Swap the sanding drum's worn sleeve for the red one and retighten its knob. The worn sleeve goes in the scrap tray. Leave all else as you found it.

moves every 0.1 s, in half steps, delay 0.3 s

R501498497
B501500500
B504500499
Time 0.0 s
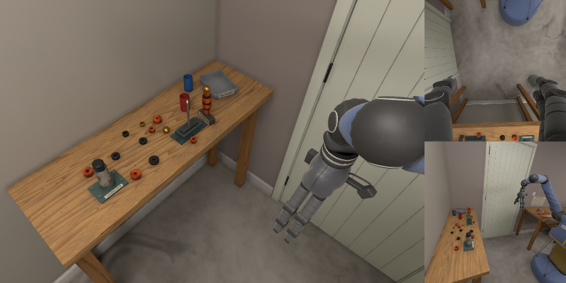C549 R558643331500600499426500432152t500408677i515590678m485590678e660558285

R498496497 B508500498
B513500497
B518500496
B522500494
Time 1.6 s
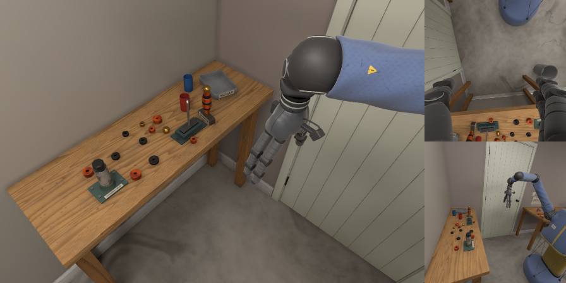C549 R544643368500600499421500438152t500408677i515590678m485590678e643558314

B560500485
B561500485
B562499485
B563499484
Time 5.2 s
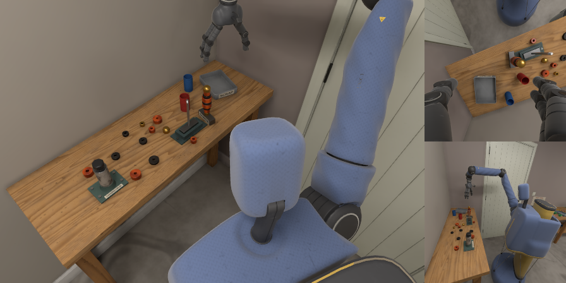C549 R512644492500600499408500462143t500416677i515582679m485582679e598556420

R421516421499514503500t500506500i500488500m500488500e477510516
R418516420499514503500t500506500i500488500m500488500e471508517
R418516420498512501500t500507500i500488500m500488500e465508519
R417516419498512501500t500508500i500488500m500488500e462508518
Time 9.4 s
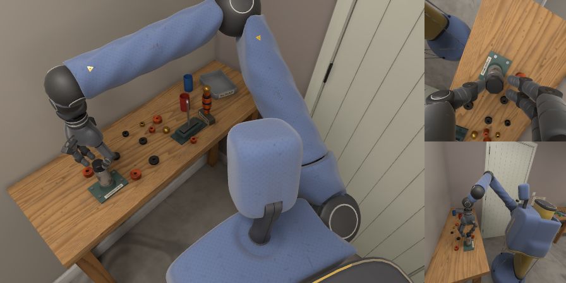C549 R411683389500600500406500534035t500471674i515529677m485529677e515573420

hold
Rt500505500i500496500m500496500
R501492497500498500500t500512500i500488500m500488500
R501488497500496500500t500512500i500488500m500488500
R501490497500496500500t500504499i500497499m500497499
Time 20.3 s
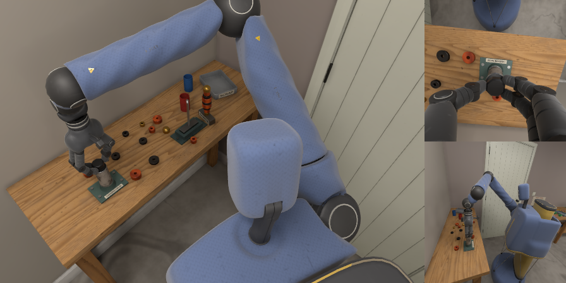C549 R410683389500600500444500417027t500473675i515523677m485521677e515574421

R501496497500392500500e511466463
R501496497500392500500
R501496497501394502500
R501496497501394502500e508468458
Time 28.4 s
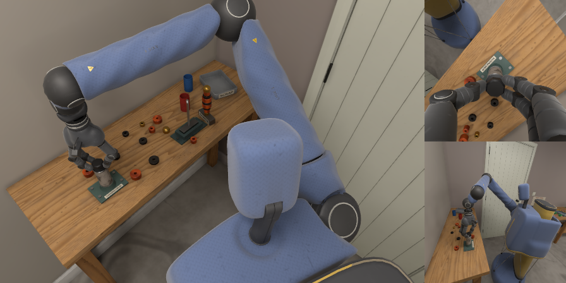C549 R411683388500600500400500493027t500473676i515522677m485522677e513578424

R499496498502394499500
R498496497502394499500e508466463
R498496497500392500500
R499496498500392500500e509466460
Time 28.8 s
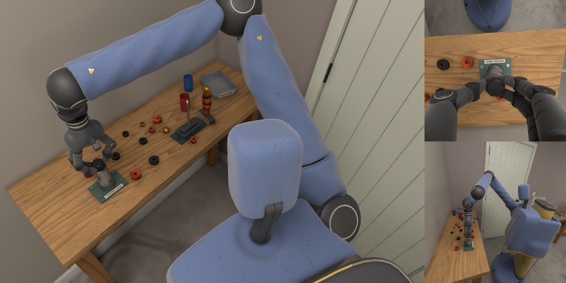C549 R411683388500600500432500427027t500473676i515522677m485522677e515571418

R499496498500392500500
R498496497503394501500
R498496497503392501500e506468455
R498496497503392501500
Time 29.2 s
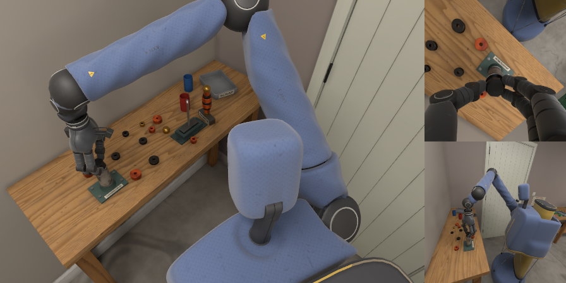C549 R411683388500600500493500400027t500473676i515522677m485522677e517564411

R500496496500392500500e503470450
R501496497500392500500
R500494496501390502500
R501494497501388502500e501474446
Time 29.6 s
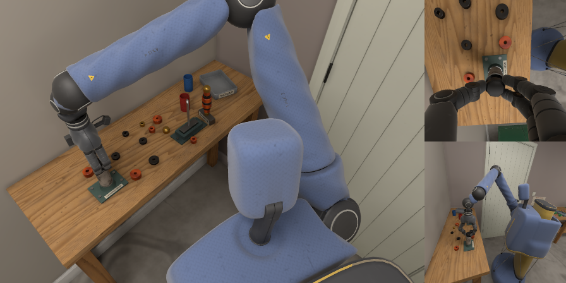C549 R411683389500600500572500431027t500473676i515522677m485522677e518558401

R501494497501388502500
R500494496503388501500
R501494497500386500500
R501492497500386500500e496480442
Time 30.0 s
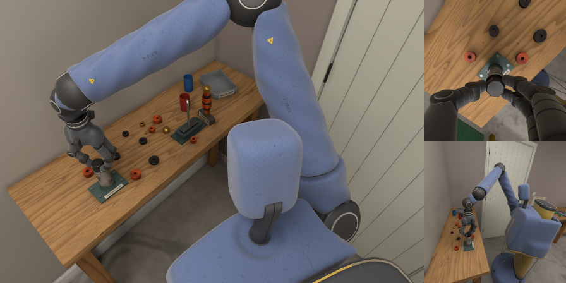C549 R411683389500600500600500503027t500473676i515522677m485522677e519552390

R501492497500388500500e495482440
R501492497501390502500e494486443
R499492498500398500500e494490450
R500492500500408500500e495494468
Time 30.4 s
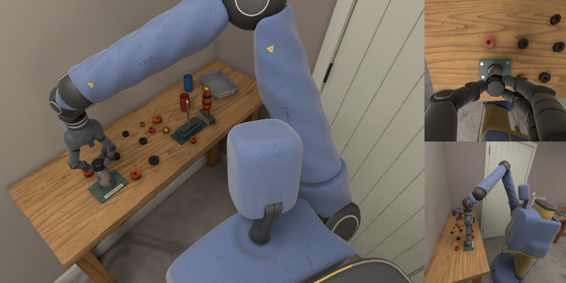C549 R410683388501600500566499575027t500473676i515522678m485523677e518547378

R499490498500412500500e500498496
R500490500498414501500e502500503
R500490500500414500500e503500510
R499490498500414500500e500500504
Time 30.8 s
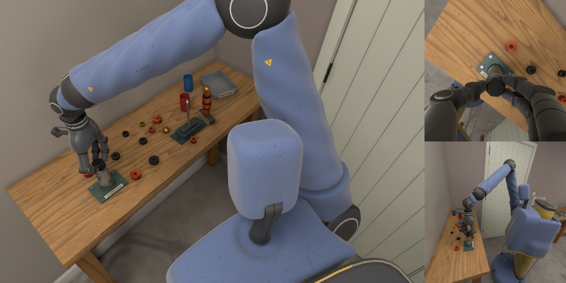C549 R411683388501600501499499600027t500473676i515522678m485523678e517545366

R499490498500414500500e501500506
R499490498500426500500e500500496
R499490498500458500500e498500497
hold
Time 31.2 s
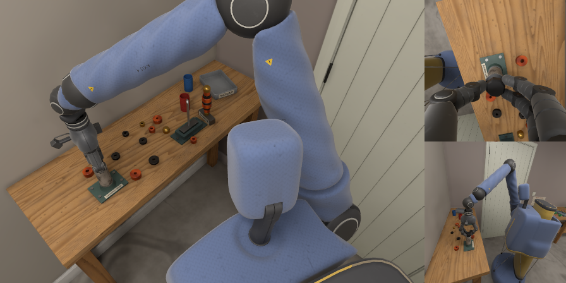C549 R411683388500600500440500580027t500473676i515522678m485523678e517545367

hold
hold
R499496498500504500500t500518493i500486495m500486495e499504514
R499500498500508500500t500503499i500498499m500497499e500508528
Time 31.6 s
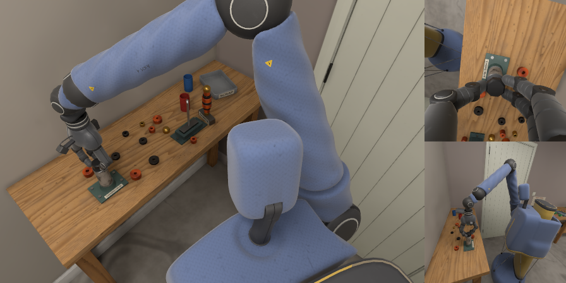C549 R411683388500600500417500555027t500473676i515522678m485523678e517544366

R499500498500514500500t500499500i500501500m500501500e502510538
R499500498500528500500t500498500i500503500m500502500
R499500498500562500500t500497500i500504500m500504500
R499500498500594500500t500495500i500509500m500508500
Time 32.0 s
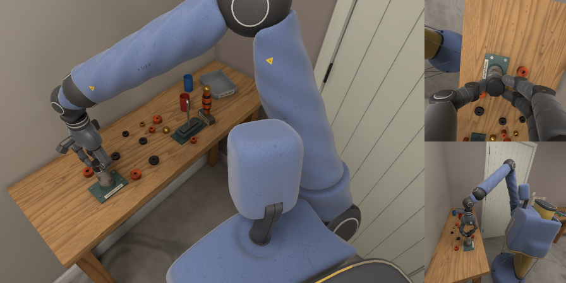C549 R411683388500600500419500558029t500471676i515523678m485523678e517545368

R501500497500612500500t500494500m500508500
R501498497500614500500t500496500
R501498497500614500500t500500501m500502500
R501498497500610500500t500501500
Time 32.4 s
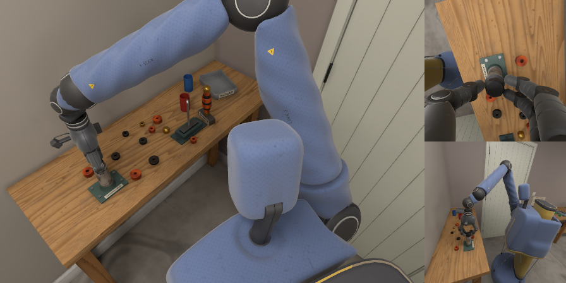C549 R410683388500600500457500590040t500467676i515529678m485529678e518547377

R501498497500610500500
R501498497500610500500e498526552
R501500497500608500500
R501498497500608500500
